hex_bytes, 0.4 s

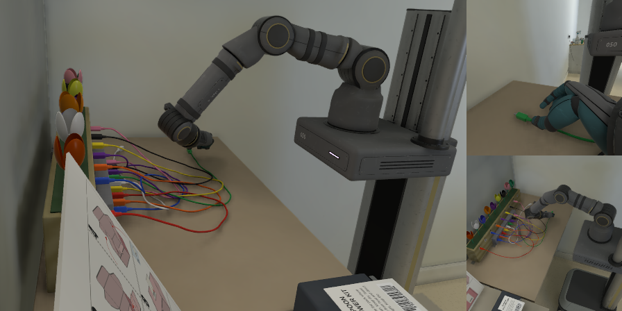R -73 379 1133, -29 64 71, 93 0 38, 10, tips 12 24 105, 13 56 105, 5 37 62. Base. Camera 413, 3 33 94, 100 -10 0

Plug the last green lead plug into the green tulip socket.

8427D89C676D7E8873E0B800800800800800800800800800800800800
